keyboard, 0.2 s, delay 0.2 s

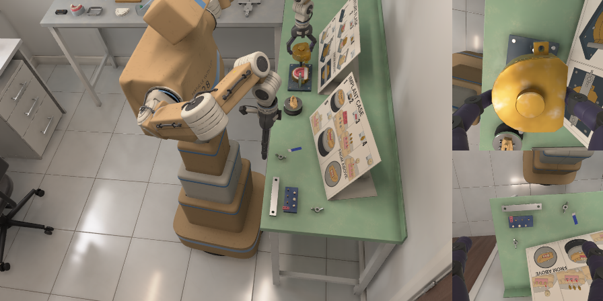R 18 1007 731, 0 100 0, 26 0 97, 126, tips 0 -74 146, 0 74 147. L 198 1228 1370, 0 100 0, 100 0 6, 73, tips 0 46 146, 0 -43 147. Base. Camera 1384, -10 82 56, 99 12 0

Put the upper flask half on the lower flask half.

L> f1 s4 e2 x14
